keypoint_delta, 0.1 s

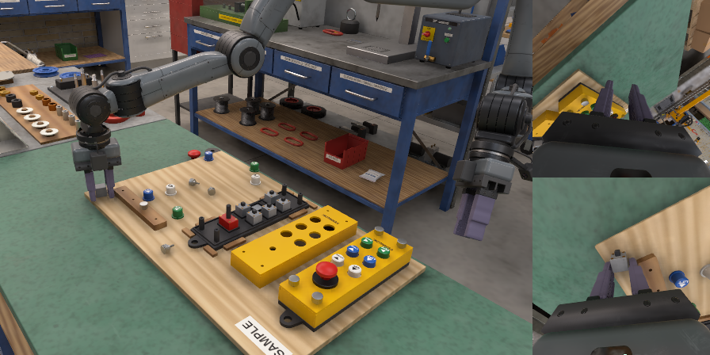R -350 537 907, 0 100 0, 90 0 44, 29. L 369 432 653, -24 85 -47, 2 -48 -88, 30. Base. Camera 565, 2 47 88, 100 -5 0

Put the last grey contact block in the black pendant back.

R500500500526499513474499487 L500500500
